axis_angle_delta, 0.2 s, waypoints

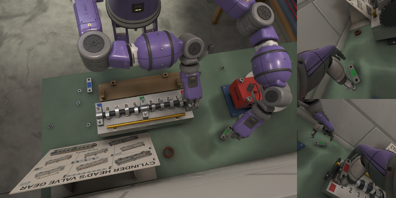R 477 130 156, 0 0 -100, 100 1 0, 47, tips 16 5 125, 15 88 126, 6 45 63, -10 43 55. L 616 295 70, 0 0 -100, -61 79 0, 60, tips 15 4 124, 15 -98 125, 6 -43 74, -10 -40 66. Base. Camera 723 -98 868, -35 9 -93, 18 98 3

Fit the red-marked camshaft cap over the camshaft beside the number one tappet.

right position: 0.0 0.0 -1.1; rotation: 0.09 -0.03 -1.00 0.5; gripper: 3.1; thumb: 0.1 1.7 0.0; index: 0.1 -1.7 -0.1; middle: 0.0 0.0 0.0; ring: 0.0 0.0 0.0
left position: 0.0 -0.1 0.0; rotation: -0.76 0.41 0.51 0.4; gripper: 6.0; thumb: 0.0 -0.1 0.0; index: 0.0 0.1 0.0; middle: 0.0 0.0 -0.1; ring: 0.0 0.0 0.0
base: 0.1 0.0 0.0
